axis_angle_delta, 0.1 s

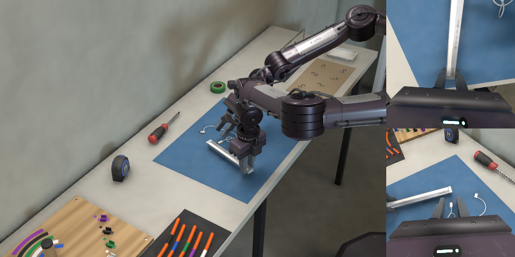R 657 195 52, 32 64 -70, 89 -45 0, 28. L 506 286 30, 0 0 -100, -27 -96 0, 21. Camera -34 1266 1038, 48 -63 -61, -82 -58 -4

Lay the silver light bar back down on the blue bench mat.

right position: 0.0 0.0 0.0; rotation: 0.29 -0.76 0.58 0.1
left position: 0.1 -3.6 -0.7; rotation: 0.00 0.01 1.00 12.5; gripper: 0.0
